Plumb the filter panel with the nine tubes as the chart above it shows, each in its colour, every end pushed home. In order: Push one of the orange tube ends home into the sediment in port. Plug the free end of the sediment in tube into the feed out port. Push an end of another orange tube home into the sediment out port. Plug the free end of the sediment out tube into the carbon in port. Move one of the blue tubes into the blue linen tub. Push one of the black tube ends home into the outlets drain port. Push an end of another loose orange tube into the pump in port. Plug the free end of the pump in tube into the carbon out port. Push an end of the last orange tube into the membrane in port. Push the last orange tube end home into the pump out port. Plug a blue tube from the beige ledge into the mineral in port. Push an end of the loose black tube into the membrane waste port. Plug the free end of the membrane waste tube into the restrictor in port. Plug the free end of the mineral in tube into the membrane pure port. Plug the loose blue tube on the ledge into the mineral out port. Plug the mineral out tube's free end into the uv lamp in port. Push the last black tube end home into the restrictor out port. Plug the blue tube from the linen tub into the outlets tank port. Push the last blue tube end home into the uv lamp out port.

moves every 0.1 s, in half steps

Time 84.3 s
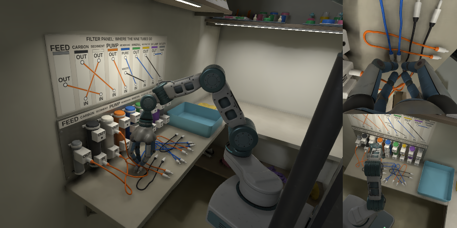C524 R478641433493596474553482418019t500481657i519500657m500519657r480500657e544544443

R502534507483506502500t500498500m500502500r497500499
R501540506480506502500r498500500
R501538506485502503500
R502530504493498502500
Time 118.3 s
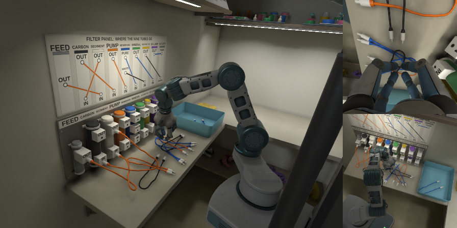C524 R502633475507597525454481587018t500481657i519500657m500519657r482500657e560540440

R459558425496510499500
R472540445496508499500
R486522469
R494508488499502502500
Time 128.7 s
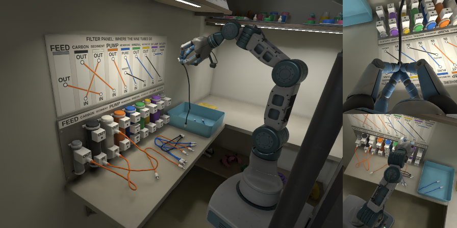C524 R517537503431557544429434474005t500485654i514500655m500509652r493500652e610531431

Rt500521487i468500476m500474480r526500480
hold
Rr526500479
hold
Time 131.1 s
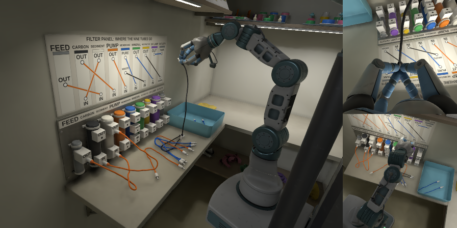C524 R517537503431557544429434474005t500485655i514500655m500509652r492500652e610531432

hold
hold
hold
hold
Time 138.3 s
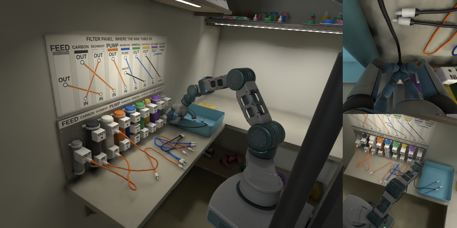C524 R510636535452583527414461467005t500485654i514500655m500509652r493500652e581548469

R496498499520500533500
R494498501520500533500
R492498501520500533500
R490500503520500533500
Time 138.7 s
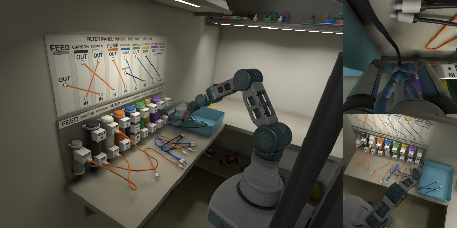C524 R511636535435566538424447461005t500485654i514500655m500509652r493500652e588548467

R490500503521498534500
R490500503521498534500
R489500501520500536500
R484498505516500528500
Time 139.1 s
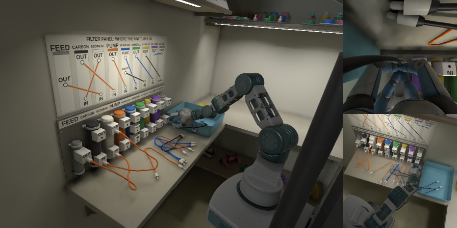C524 R511636534422544545437437454006t500484654i515500655m500509652r493500652e592553470

R471496508
R463492512502498501500
R462492513498498496500
R463494512496498495500
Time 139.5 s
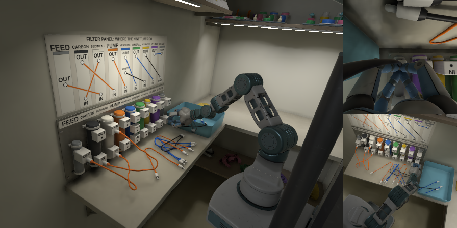C524 R510635535423546545436438454007t500483654i514500655m500509652r493500652e591554471

R471496508496500492500
R471496508496500495500
R472498506
hold
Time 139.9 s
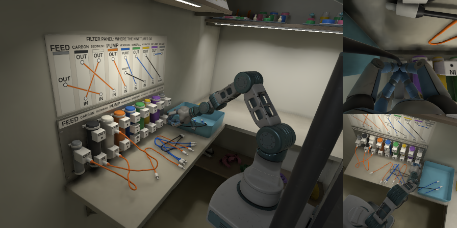C524 R509635535426552543433440457007t500483654i514500655m500509652r493500652e590551469

hold
R481500505
R485500503503498502500
R493500502502500501500
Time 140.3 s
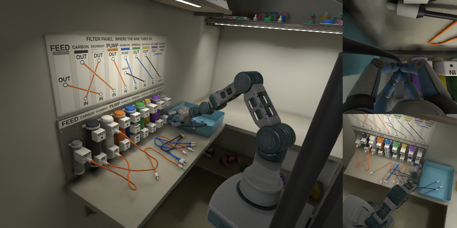C524 R509635535426552543433441456007t500483654i514500655m500509652r493500652e590551469

R500502500499500502500t500531478i457500460m500463464r536500465
R503500500499500502500t500524485i466500473m500472477r527500478
R504500498t500508497i487500493m500493496r505500497
R509494495t500496502i505500502m500511504r487500505
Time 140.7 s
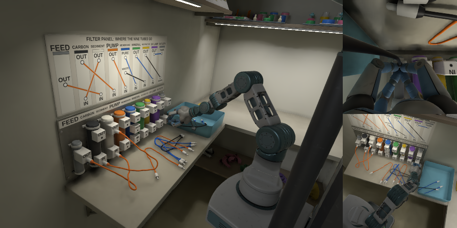C524 R510635535426552543433440456008t500483655i515500655m500511653r492500652e590551469

R516488492t500494503i508500503m500512505r485500505
R521482486496504499500t500493503i510500503
R522478479489508501500t500498502i505500502m500504502r495500502
R518484464472516503500t500513493i480500490m500481490r520500490
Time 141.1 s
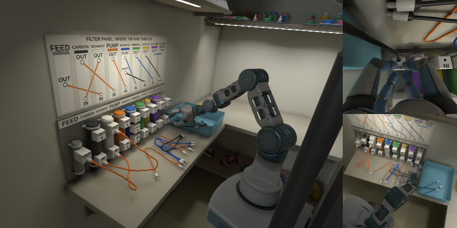C524 R514631532427554543432437463023t500478658i521500657m500520657r480500657e594547465

R515492451456526504500t500504500i497500501m500498501r502500501
R508500438444538504500t500511494i483500491m500483491r515500492e502468451
R504504430435546502500t500496503i507500504m500507504r493500504
R506506427433552501500m500506503
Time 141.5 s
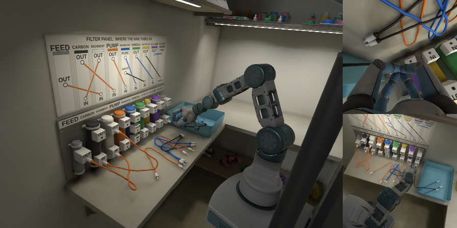C524 R517631518437569536430429513009t500485655i513500655m500513655r487500654e595541456

R507508429434556500500r493500504
R505508428437558499500
R506508426441562497500
R506508427444564494500
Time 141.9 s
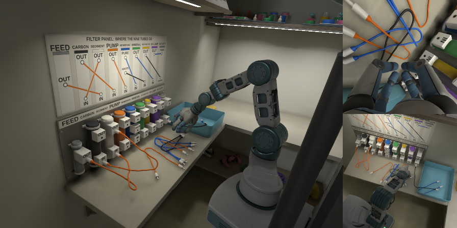C524 R519633502451583527449448568017t500482657i518500657m500518657r482500657e593536448

R505508428446566494500
R507510429451570492500
R507508429454572487500
R505508428457572484500
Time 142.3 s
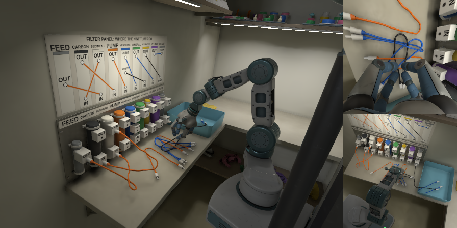C524 R521635487469594516491480598017t500482657i518500657m500518657r482500657e591533443

R505510428459574484500
R507510429465576483500
R507510429468576480500
R507508429472578478500
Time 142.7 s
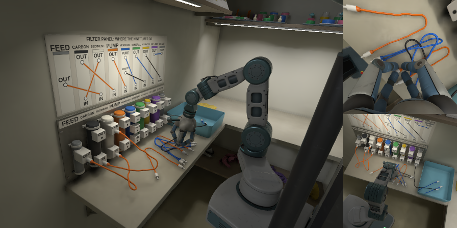C524 R523638471487599504544502590017t500482657i518500657m500518657r482500657e585533441

R507508429477578474500e467506500
R508510428481578472500
R507510429482578471500
R504510432486576469500
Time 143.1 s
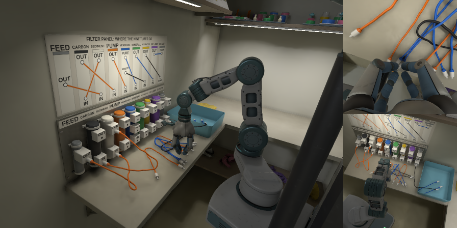C524 R525640456506599492586499551017t500482657i518500657m500518657r482500657e578534441

R505510438491570470500
R505506451496554476500
R505504468498534483500
R502502484499516492500
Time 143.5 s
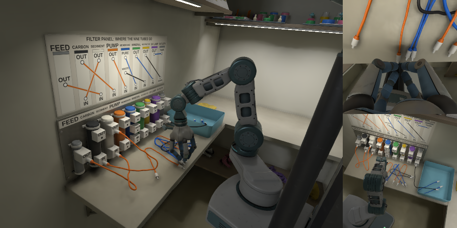C524 R526641446518597485597485520017t500482657i518500657m500518657r482500657e571534441

hold
hold
hold
hold
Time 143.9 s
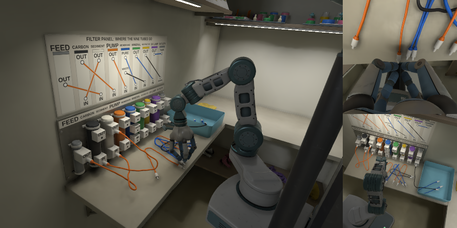C524 R526641446518597485597485519017t500482657i518500657m500518657r482500657e570534441

R497508500495504494500t500497500i502500500m500503500r497500500
R494518501491508488500
R488530503489510481500i502500500m500502500
R489538501487512477500
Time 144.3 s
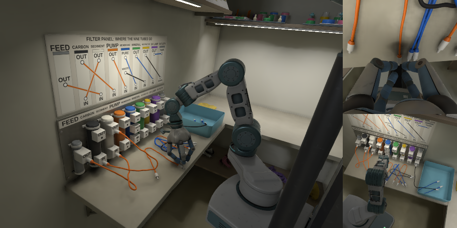C524 R525645446527594477596476515022t500479657i520500657m500521657r479500657e562537444

R492540501489510481500
R494534501495506491500
R500522500
R500514500500500500500
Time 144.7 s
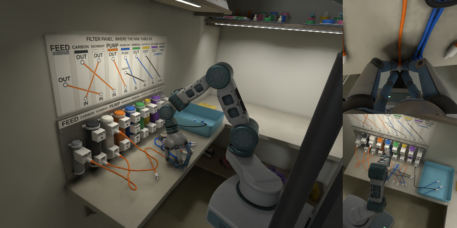C524 R524651446532591472595470512022t500479657i520500657m500521657r479500657e552542448

hold
Rt500500501
Rt500498501m500495500r505500500
hold
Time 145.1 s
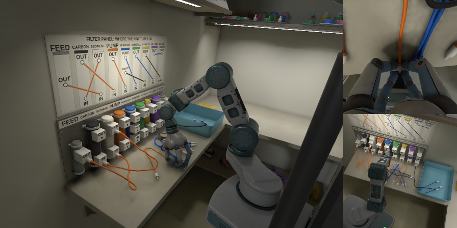C524 R524651446532591472595470512019t500480657i519500657m500519657r481500657e552542449

Rt500499501m500498500r502500500
Rt500513494i480500490m500481489r519500489
Rt500526484i462500473m500464472r536500472
Rt500534475i452500456m500456457r544500457
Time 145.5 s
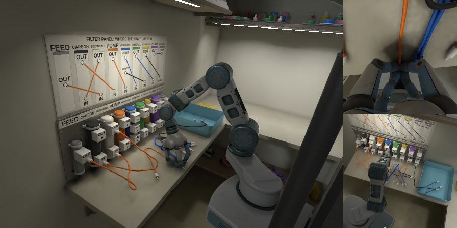C524 R524652446532591472595470512006t500484655i516500655m500508652r491500652e552542449

Ri454500458m500462462r538500463
Rt500529479i457500461m500464466r536500466
Rt500529479i458500461m500464465
Ri457500460m500463464r537500464
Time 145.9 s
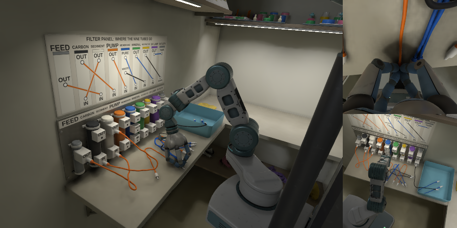C524 R524652446532591472595470512004t500485654i514500654m500508652r492500652e552542449

hold
hold
R501498498
R500490500
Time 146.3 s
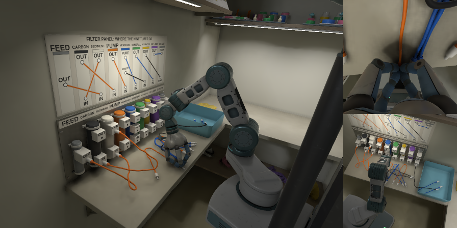C524 R524651446532591472595470512004t500485654i514500654m500508652r492500652e552542448

R496474502500498503500t500528480i459500463m500465467r535500467
R491462505501494506500t500524485i464500471m500470475r530500475
R480464512502488514500t500519489i470500478m500476482r524500482
R464474520506482522500t500514492i477500485m500483488r517500488
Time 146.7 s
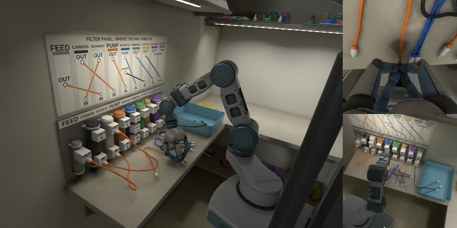C524 R521645448527593475596477518004t500485654i514500655m500508652r491500652e556540447

R454488527508478529500t500512494i479500488m500485491r515500491
R448498531510474533500i479500487m500485490r515500490
R446502534511472534500
R444502533514470534500t500517490i474500482m500479485r521500485e517502498
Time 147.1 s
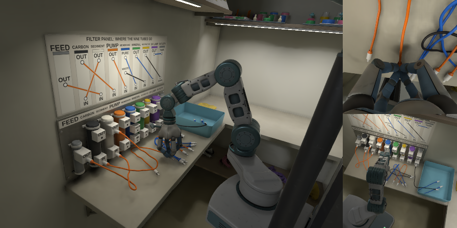C524 R509644455508599486593497536005t500484655i514500655m500509653r491500653e559538445

R445504531515470532500t500520488i469500478m500474481r525500481
R447504532517470531500t500523485i465500473m500470476r530500476
R445504531519472530500t500526482i461500467m500467471r533500471
R447504529521470529500t500529479i458500462m500464466r536500466
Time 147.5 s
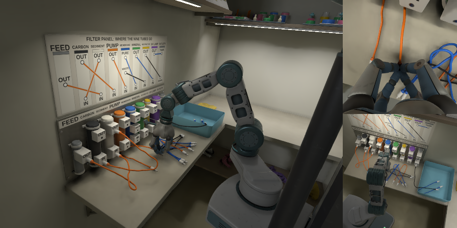C524 R497645462488599498582511556004t500484655i514500655m500508652r492500652e561539445

R454498520520464526500t500531477i456500459m500462463r538500463
R459492506520454520500
R471484482519440512500i457500459
R481476462519428505500
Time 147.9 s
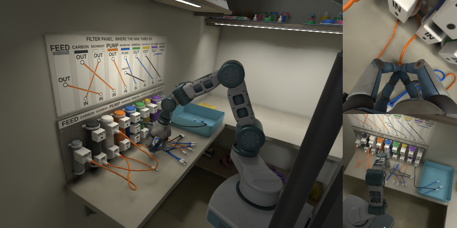C524 R489643462475597504554510584004t500485655i513500655m500508652r492500652e562538444

R488470453520420500500
R491470450521416499500
R489476459522416497500
R483482469524416498500
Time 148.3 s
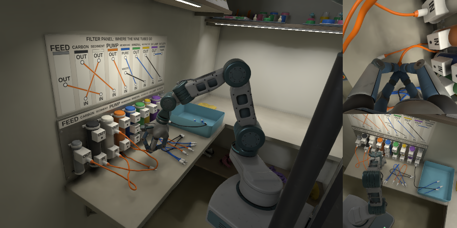C524 R487637453474596504496494600004t500485655i513500655m500508652r492500652e564536439

R479490481528416499500
R476496492531418499500
R475500496534418499500
R472502496534418499500
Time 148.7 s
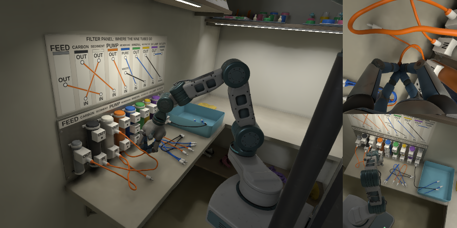C524 R481636451470595510440474575004t500485655i513500655m500508652r492500652e562536437

R474502495534418496500
R475500496535420494500
R475498496538420494500
R475498496538420494500e489510491
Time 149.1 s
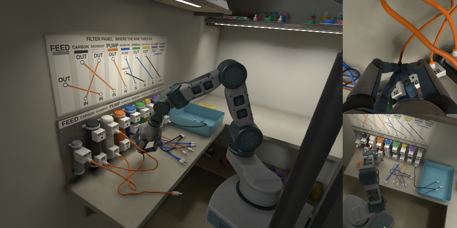C524 R476636450467593516409464520004t500485655i513500655m500508652r492500652e558537435

R474500498536426493500
R473500502532434492500
R469500504523452493500
R470500509515470497500
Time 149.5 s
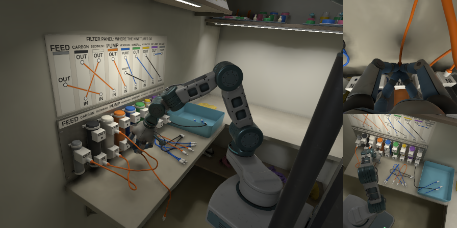C524 R469636450464591519408470474004t500485655i513500655m500508652r492500652e555539434

R476500514508486499500
R481500511t500529479i459500462m500464466r535500467
R488500506t500525484i464500470m500470474r530500475
R495500504t500522486i468500475m500474478r526500479
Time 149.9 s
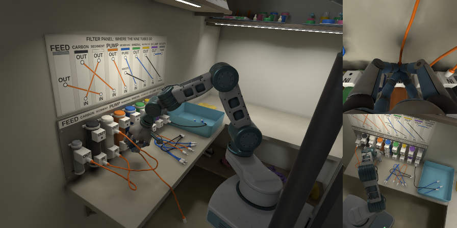C524 R466636452464591520409471470004t500485655i514500655m500508652r492500652e551540434

R498498503
hold
R500500500
hold
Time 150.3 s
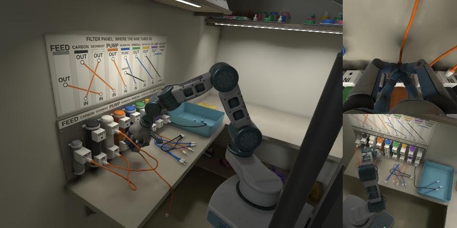C524 R466636453464591520409470470005t500485655i514500655m500508652r491500652e551540434

hold
hold
hold
hold
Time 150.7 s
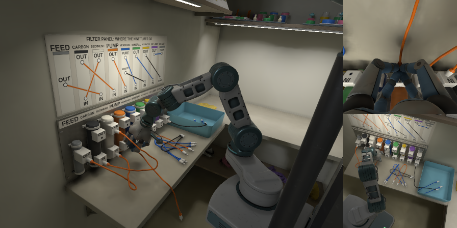C524 R466636453464591520409470470005t500485655i514500655m500508652r491500652e551540434

hold
hold
hold
hold
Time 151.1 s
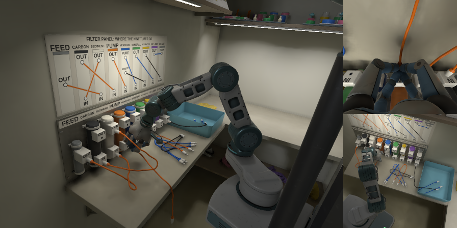C524 R466636453464591520409470470005t500485655i514500655m500508652r491500652e551540434

hold
hold
hold
hold
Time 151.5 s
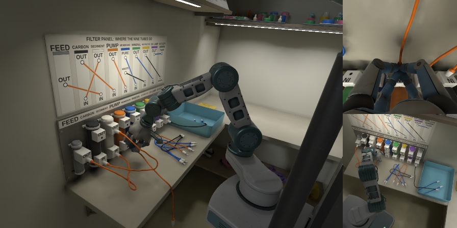C524 R466636453464591520409470470005t500485655i514500655m500508652r491500652e551540434

hold
hold
hold
hold
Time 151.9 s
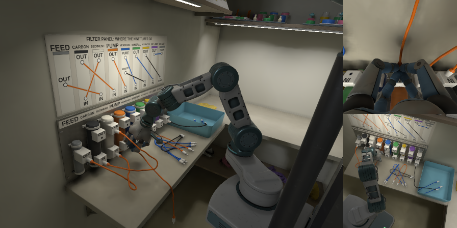C524 R466636453464591520409470470005t500485655i514500655m500508652r491500652e551540434

hold
hold
hold
hold
